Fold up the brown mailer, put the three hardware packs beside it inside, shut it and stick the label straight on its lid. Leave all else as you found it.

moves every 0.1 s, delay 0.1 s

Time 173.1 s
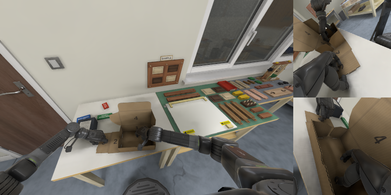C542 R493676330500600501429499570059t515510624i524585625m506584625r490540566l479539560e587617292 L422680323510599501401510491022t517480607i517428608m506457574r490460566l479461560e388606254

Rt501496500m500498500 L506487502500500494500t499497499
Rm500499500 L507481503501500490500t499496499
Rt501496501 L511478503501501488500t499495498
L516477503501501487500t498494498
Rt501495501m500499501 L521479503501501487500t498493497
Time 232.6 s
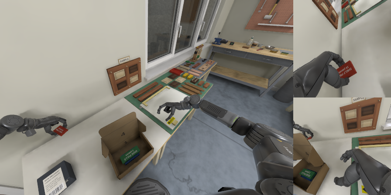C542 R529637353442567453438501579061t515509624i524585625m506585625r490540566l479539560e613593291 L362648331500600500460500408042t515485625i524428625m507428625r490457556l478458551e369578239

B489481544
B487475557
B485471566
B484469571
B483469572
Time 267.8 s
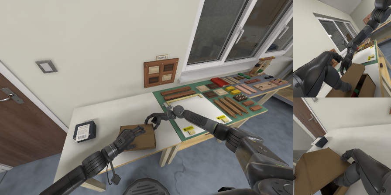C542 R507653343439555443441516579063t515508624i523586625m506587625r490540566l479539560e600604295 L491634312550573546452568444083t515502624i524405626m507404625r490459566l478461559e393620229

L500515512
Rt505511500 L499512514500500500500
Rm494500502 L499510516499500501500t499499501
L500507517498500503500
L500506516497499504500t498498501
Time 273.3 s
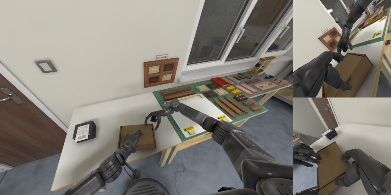C542 R509653343461559429419514557067t515507624i523587625m504590626r490540566l479539560e590604302 L487651314519589542464546419077t515500625i524408625m507408625r490460566l478461559e405628227

R505481494502509499500m503497499 L452490496512498494500t500490500i500513500m500512500
R504491494503504499500m504495499 L448494498512498494500t500488500i500511500m500512500
R504498495505501498500 L445497500511497494500t500488500i500505500m500505500
R503499495506500497500 L444498502511497495500t500496500i500503500m500504500
R503499494508500497500 L444499502510497496500t501494499i499505499m500505499r500500499
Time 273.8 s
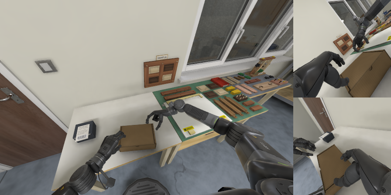C542 R511647341454562437426513566067t515506624i523588625m506589625r490540566l479539560e601600298 L462644313526576560472565429042t515483624i524426625m506425625r490460566l478461559e394617206

R502498493510500496500 L445500501510496497500t500501500i500501500m500502500r499500500
R503499494512501495500 L448500498509494499500t500494500i500502500m500502500
R502498494513500495500 L453501496508492500500t501482496i499507499m499508498r500500498l501499498
R502498493515499494500 L458502494508488501500t500497500i500501500m500501500r501500500l501500500
R502498493517499493500 L462504492508485501500t500505501i500497501m500497501r500500501e556517480
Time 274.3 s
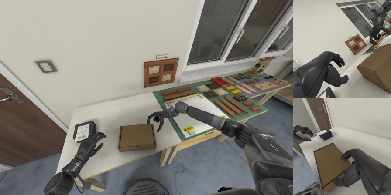C542 R513647338459576450427506568067t515506624i523588625m506589625r490540566l479539560e607597295 L435644312523564573480577439029t515475624i523431625m506430625r490460565l479461559e406618188

R501499493518499492500 L466506490507482501500i501494501
R501499493518499492500 L470507490506481500500l500500501
R500499494518498492500 L474508491506481500500
R500499494518498492500 L475509491506481500500
R499500494518497492500 L476510491505482499500
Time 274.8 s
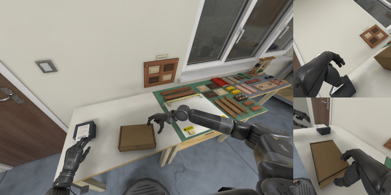C542 R513647335471593476426494567067t515506624i523588625m506589625r490540566l479539560e612592293 L417647308499554584497584446037t515479625i524427625m506427625r490460566l479461560e435626182

R499500494518497492500 L477511491505482499500
R499501494518497491500 L478512492504483499500e538506516
R499501495517497491500 L479513494503486499500e524505514
R498500498511498494500 L481515500502491499500e506505512
L484515508e492507513
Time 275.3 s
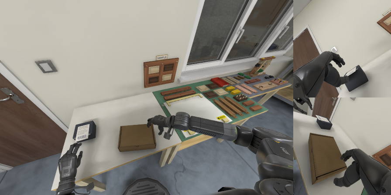C542 R514648333486599505421485560067t515506624i523588625m506589625r490540566l479539560e613595289 L405652303474548584513588454037t515479625i524427625m506427625r490460566l479461560e457630189

L487516524500498500500e480510519
R500500501500500500500 L489515534e477513526
R500500501 L493510527
hold
hold
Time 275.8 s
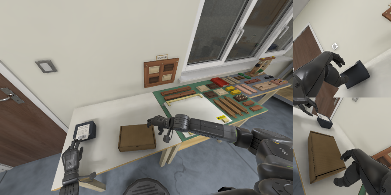C542 R514648333488599509420484559067t515506624i523588625m506589625r490540566l479539560e613595289 L399660313471547583516588456037t515479625i524427625m506427625r490460566l479461560e450635198

hold
hold
hold
R499500501
R498500502
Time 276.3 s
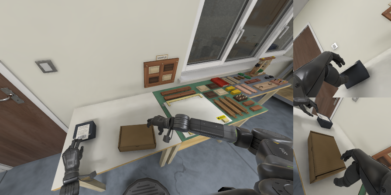C542 R514648333487599509420484559067t515506624i523588625m506589625r490540566l479539560e613595289 L399660313471547583516588456037t515479625i524427625m506427625r490460566l479461560e450635199

hold
hold
hold
L496501510t500493500i500505500m500505500
L493501520
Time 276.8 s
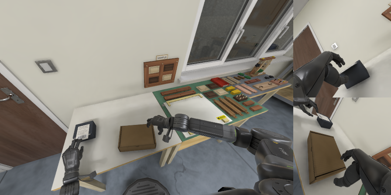C542 R514648333487599509420484559067t515506624i523588625m506589625r490540566l479539560e613596289 L398660313471547583516588456037t515479625i524427625m506427626r490460566l479461560e450635199

L492501525t500493500i500505500m500506500
L492502523t500494500i500505500m500506500
L495502515t500495500i500505500m500506500
Lt500495500i500505500m500506500
Lt500495500i500505500m500506500
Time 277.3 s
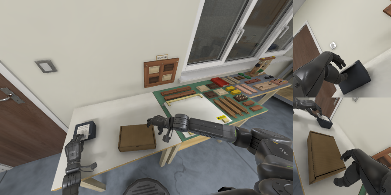C542 R514648333487599509420484559067t515506624i523588625m506589625r490540566l479539560e613596289 L395661323471547583516588456018t515469625i524436625m506437626r490460566l479461560e446637207

Lt500495500i500505500m500506500
Lt500495500i500506500m500506500
Lt500495500i500506500m500506500
Lt500495500i500506500m500506500
Lt500494500i500506500m500501500
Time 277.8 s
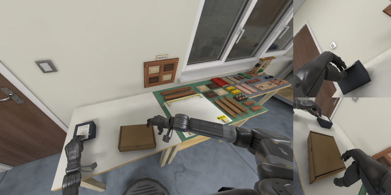C542 R514648333487599509420484559067t515506624i523588625m506589625r490540566l479539560e613596289 L395661323471547583516588456003t515463625i524444626m506445626r490460566l479461560e446637207

Lt500496498i499502499m500503498
Lt500491497i498503498m499505497r500500498l500500498
Lt501488495i498506497m499509496r500500497
Rt500505500i500495500m500494500 L499495500m499508496l501500497
Rt500511500i500489500m500489500 L500486499i499507497r500500497l501499497
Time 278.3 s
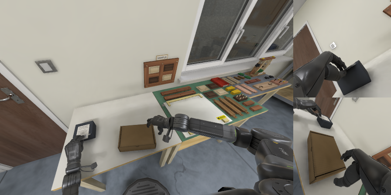C542 R514648333487599509420484559067t515506624i523588625m506588625r490540566l479539560e613596289 L395660323471547583515588456000t515459624i524445625m506445626r490460564l479461558e446637207

Rt500511500i500488500m500488500 L501475492m500508496r500500497
Rt500511500i500488500m500488500 L504465482t501490496m500508496l500500498
Rt500510500i500489500m500489500 L507464478r500500497l500500498
Rt500509500i500495500m500495500 L509471482501501500500t501491497l500500498
Rt500503500i500496500m500495500 L511481491500504500500r500499497l500499498
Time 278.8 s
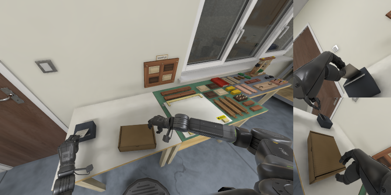C542 R514648333487599509420484559033t515521625i523570626m506571625r490540566l479539560e613596289 L397646317471547583516588455000t515458623i524447625m507447625r490460560l479460554e446635198

Rt499503500m500498500 L513488498500507500500r500499497l500499498
Rt500507498i500495499m500495499r500500499l500500499 L515493503500511500500
Rt500502500i500499500m500499500r500501500l500501500 L517494505501516500500
Rl500501500 L520495505500519500500r500499499l500499499
Rr500500501l500500501 L520496505500520500500
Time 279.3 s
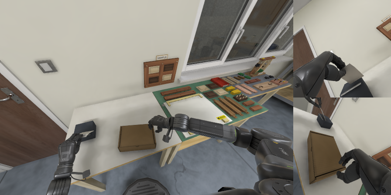C542 R514648333487599509420484559022t515528624i523566625m506566625r490540565l479539559e613596289 L405641316484547587508588454000t515458624i524447625m507447625r490459557l478459552e436631190

Rm500501500 L520496505500520500500
L519497506500520500500r500499499
L520497506500520500500
L521498506500521500500
L522498507500520500500
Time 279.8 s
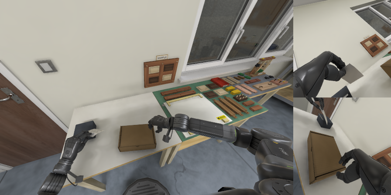C542 R514648333487599509420484559026t515526625i523567626m506568625r490540566l478539560e613596289 L418639319518547587490588454000t515458624i524447625m507447625r490457556l478458551e413624191

L522498507500520500500
L524498507500520500500
L525499507500520500500
L527500507500520500500e481494530
L528500508499520500500e484496533
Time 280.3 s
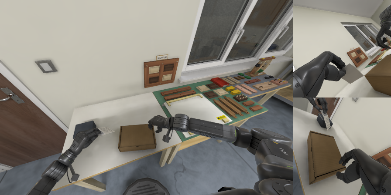C542 R514648333488599509420485559026t515526625i523567626m506568625r490540566l478539560e613596289 L431639322547547575475588461000t515458624i524447625m507447625r490457556l478458551e396618203

L529500508499520500500
L529500508500520500500
L529500507500520500500
L530501507500521500500
L530501508500520500500
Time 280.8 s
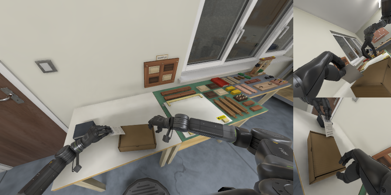C542 R514648333488599509420485559026t515526625i523567626m506568625r490540566l478539560e613596289 L447640325570547554463588472000t515458624i524447625m507447625r490457556l478458551e391617221

L530502508500520500500
L530502508500520500500
L531503508500520500500
L530503508500519501500
L529504507500518501500
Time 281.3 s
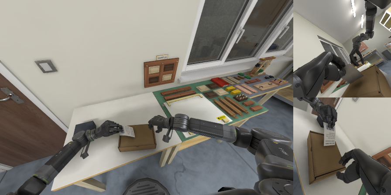C542 R514648333488599509420485559026t515526625i523567626m506568625r490540566l478539560e613596289 L463641328585546526456589487000t515458624i524447625m507447625r490457556l478458551e395618242

L524504506500514500500
L518506504500510500500
L512508502500505500500
L507511500500502500500
L504517498
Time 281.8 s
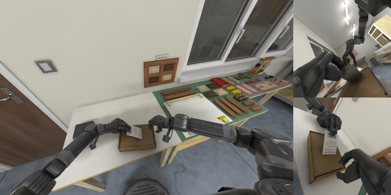C542 R514648333487599509420485559026t515526625i523567626m506568625r490540566l478539560e613596288 L473645330588547509454588495000t515458624i524447625m507447625r490457556l478458551e403619257

L502521499
L501519499
hold
L500502500
Lt502491497m499508496
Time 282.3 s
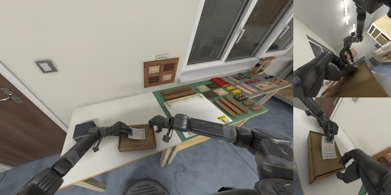C542 R514648333487599509420485559026t515526625i523567626m506568625r490540566l478539560e613596289 L474653330588547509454589495000t515458624i524447625m507447625r490457556l478458551e408621259

hold
hold
hold
R500499498 L499498499
hold
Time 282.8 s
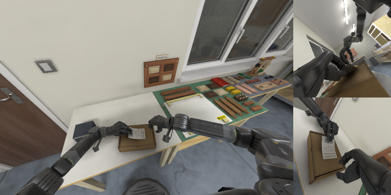C542 R514648333487599509420485559026t515526625i523567626m506568625r490540566l478539560e613596289 L474653330588547509454588495000t515458624i524447625m507447625r490457556l478458551e408621260

R500499498
hold
hold
hold
R480500501
R461501502
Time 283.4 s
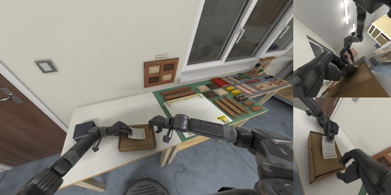C542 R513648333488599509421485559026t515526625i523567626m506568625r490540566l478539560e613596288 L474653330588547509454588495000t515458624i524447625m507448625r490457556l478458551e408621260

R452504502e461522521
R456507503
R466511502
R477513501
R488516499
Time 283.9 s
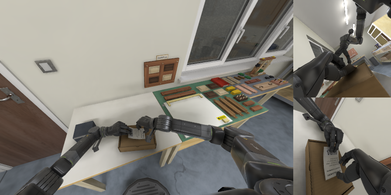C542 R493652334488599509420485559026t515526625i523567626m506568625r490540566l478539560e596605296 L474653330588547509454588495000t515458624i524447625m507448625r490457556l478458551e408621259

R494515499
R498514499
R500510499
R501510499
Ri501502500
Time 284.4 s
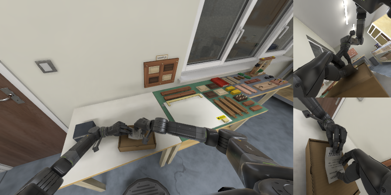C542 R490656335487599509420484558025t515526624i523567625m506568625r490540566l478539560e591609297 L474653330588547509453588495000t515458624i524447625m507447625r490457556l478458551e408621260

hold
hold
Lt501495498i499502499m499504498
Rt500499500 Lt499500500i500500499m500501500
Lt500501500i500499500m500499500
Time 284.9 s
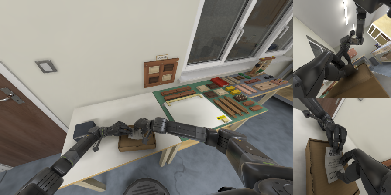C542 R490656335487599509420484559025t515527624i524567625m506568625r490540566l478539560e591609297 L474653330588547509453588495000t515459624i523447625m507447626r490457556l478458551e408621260

Ri500502501 Lt500502500i500498500m500498500
Lt500502500i500497501m500497500
Rt501505499i500498499m500497499r500500498l500500498 Lt500502500i500497500m500497500
Rt501511498i499495498m500494498r500500497l501500497 Lt500509500i500491501m500490500r500500503l501502502
Rt502514497i499493498m500493498 Lt500512500i500491501m500490500r500501504l500501503
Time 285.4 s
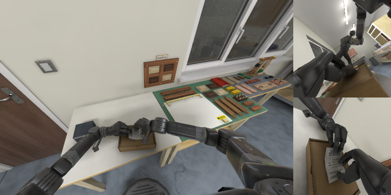C542 R490657335488599509420485559024t515527623i524567625m506566625r490540565l478539559e591609297 L474652330588547509454588495004t515462624i524443625m507444626r490457556l478458551e408621260

Rt502513497i499495499m500495498r500500497l501501497 Lt501513500r500502507l501502506
Rt500490503i501504502m500505502r500500502l500500502 Lt501510500i500497500m500497500
Rt499483505i501506502r500500502l500500502 Lr499500503l500500503
Rt498480505i501508502 Lr500500502l500500502
Rt498479505i501505501r500500501l500500501 Lt500499500r500500502l500500502
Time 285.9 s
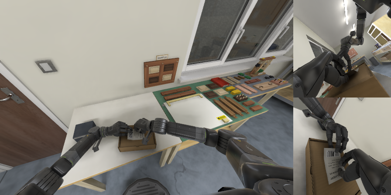C542 R490657335487599509420484558013t516538621i524566625m506566625r490540565l479539559e591609296 L474653330588547509454588495028t515478624i524435625m507435626r490459563l478460557e408621260

Rt498477504i500501500
Rt498475504i500499500 Lt500496500r500500502
Rt498475503 Lt500496500
Rt498475503 L499499499t499496499
Rt498476502 L497499499t499496499
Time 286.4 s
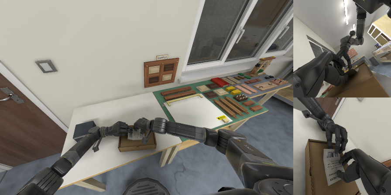C542 R489657335487599510421483558022t516530624i524568626m506567625r490540566l479539559e591609296 L474653330588547509454589495026t515475624i524435625m507435626r490459566l478461559e408621260

L494499499t500496499
Rt498478502 L492499500
Rt497479501 L492498500t501495500
L491498500t501494499
Rt498482501 L491498500
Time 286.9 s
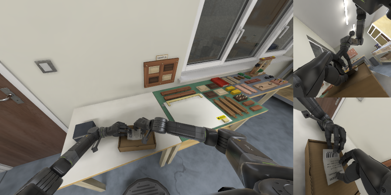C542 R489656335487599509421484558029t515523625i524568626m506567625r490540566l479539559e591609296 L472653329588546509454589495025t515474625i524435625m507435626r490459566l478461559e408621260

Rt498484501 L491497500
Rt499486501 L492497500500500501500t500497499
Rt499488501 Lt500501501
Rt501490501
Rt502492501
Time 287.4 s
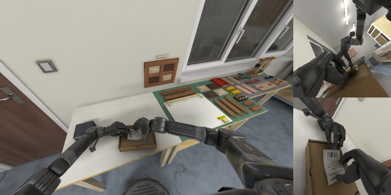C542 R490656335488599509420485558034t512519625i524568626m506567625r490540566l479539559e592609297 L470653330588547509453588495021t515471624i524435625m507435626r490459566l478461559e407620260

Rt502494500 L501499500t500501500
Rt503496500
Rt503497500
Rt503498500 L500500501
Rt503499501
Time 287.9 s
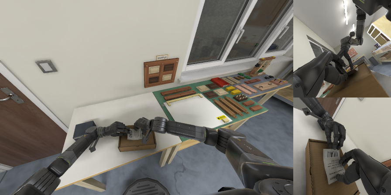C542 R490656335488599509420485558033t513520625i524568626m506567625r490540566l479539559e591609297 L469652329588547509453588495023t515472625i524435625m507435626r490459566l478461559e406620260

R500500501500500500500t503500501
Rt503501501
Rt503501500
Rt500505499
R501500498t500507499
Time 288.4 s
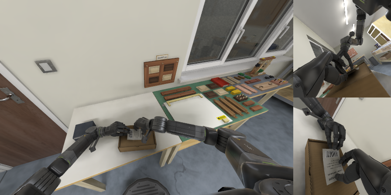C542 R490656335489599509420486559032t516520625i524568626m506567625r490540566l479539559e591608297 L470653329588547509453588495023t515472625i524435625m507435626r490459566l478461559e406620259

R500499499500500500500t499507499
R500498500t499505499
Rt499502500
Rt500499500
Rt500499500
Rt500497500i500501500m500502500 L496499498
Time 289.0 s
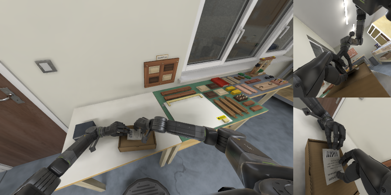C542 R490656335489599508420486559025t515527624i524568626m506567625r490540566l479539559e591608297 L470653329588547509453588495023t515472625i524435625m507435626r490459566l478461559e406620259

Rt500498500 L486497497
L475495496
Ri500501500 L468493495500498502500
L464490492499496504500
L461485487498492507500
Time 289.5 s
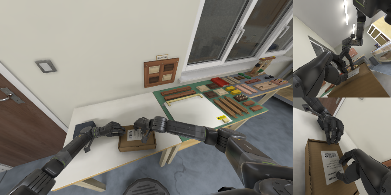C542 R490656335488599508420486559029t515525624i524569626m506569625r490540566l479539559e591608297 L461651328587548510452588495023t515472625i524435625m507435626r490459566l478461559e402618257

R501500498 L460481484497489510500
R503503497501500501500 L461479482497487512500
R504502497 L462479482497487512500
R504494498 L464479482497486513500
R503488499 L471482486497488511500
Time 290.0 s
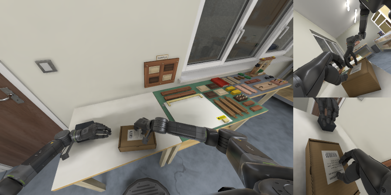C542 R490656335488599509420485558028t515526624i524569626m506569625r490540566l479539559e592609296 L440643321574563522440578480023t515472625i524435625m507435626r490459566l478461559e382606238

L484489492499493506500
R501496500
L501499500500500500500
hold
hold
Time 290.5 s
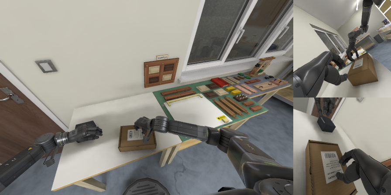C542 R491653335488599509420485558029t515525624i524569626m506569625r490540566l479539559e593608297 L432639318565571529435571471023t515472625i524435625m507435626r490459566l478461559e375597229

hold
L502499500
R502499500 L503499500
hold
hold
hold
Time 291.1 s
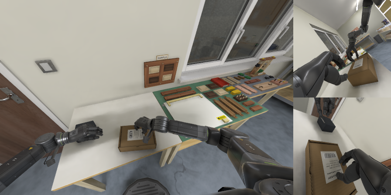C542 R491653335488599509420485558029t515525624i524569626m506569625r490540566l479539559e593608297 L432639318565571529435571471023t515472625i524435625m507435626r490459566l478461559e375597229

R486499499
R471500498
R468505497
R478510498
R490513498
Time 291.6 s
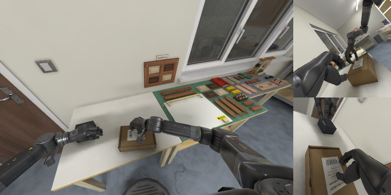C542 R482654334488599509420485558029t515525624i524569626m506569625r490540566l479539559e585611299 L432639318565571529435571471023t515472625i524435625m507435626r490459566l478461559e375597229

R497511499
R502510499
R502509500
R502503500 L500500501
R500497500
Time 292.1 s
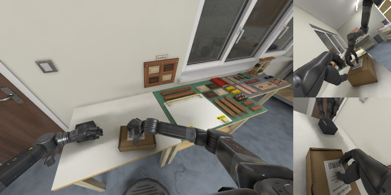C542 R479656334487599509420484558029t514525624i524569626m506569625r490540566l479539559e581613299 L432639318565571529435571472023t515472625i524435625m507435626r490459566l478461559e375597230

R491493500t501498501
R482490498
R479497497
R481505497e482504503
R490511499
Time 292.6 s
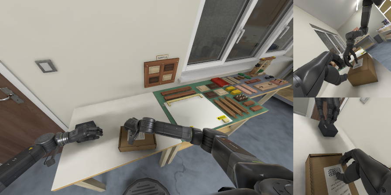C542 R473654333488599509420485558030t515524625i524569626m506569625r490540566l479539559e576613300 L432639318565571529435571471023t515472625i524435625m507435626r490459566l478461559e375597229

R497511500t500501500
R502510500
hold
Rt501502500
R501510501
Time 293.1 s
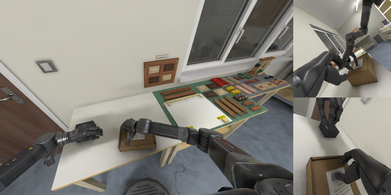C542 R470656333488599509420485558030t514524624i524569626m506569625r490540566l479539559e573614301 L432638318565571529435571472023t515472625i524435625m507435626r490459566l478461559e375597230

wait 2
Rt502502500
R502507501t502496500i500506500m500506500 Lt500505500i500495500m500495500
R502503501t503489500i500511500m500511500 Lt500510500i500489500m500489500
R503495501t503480500i500516500m500516500 Lt500515500i500484500m500485500
R508483501t503472500i500517500m500517500 Lt500517500i500483500m500483500
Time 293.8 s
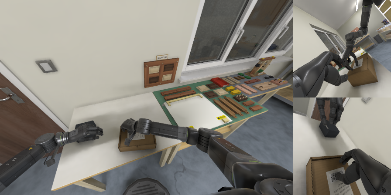C542 R470656333488599509420485558036t514523624i524575626m506574626r490540566l479539559e573614301 L432639318565571529435571472031t515476625i524430625m507430626r490459566l478461559e375597229

R515476501t501472499i500518500m500518500 Lt500518500i500482500m500482500
R524478500t499482499i499514500m500518500 Lt500519500i500483500m500482500
R532484499500499501500t498490499i500512499m500516500 Lt500518499i500483500m500482500
R539486499500498501500i500508499 Lt500514498i500488499m499486499
R544489498500498500500i500506499 Li500492498
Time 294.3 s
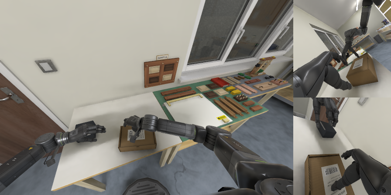C542 R479648333487599509420484558096t516488623i524600626m506602626r490540566l479539559e582610301 L433639318565571529435571471087t515504625i524402626m507402626r490459566l478461559e375597229

R550490497500497500500e548477489 Li500497499
R555492496500497500500e552472484 Lm500499500
R557493495500496501500
R558495495500496501500
R559496495500496500500
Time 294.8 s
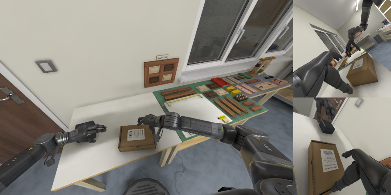C542 R501644332487599509418484555096t515488623i523604625m506607626r490540566l479539559e607598294 L432639318565571529435571471096t515512623i524394624m506394625r490459566l478461559e375597229

R559498494500496500500
R558499494500496500500
R546499496
R523499499
R506499500
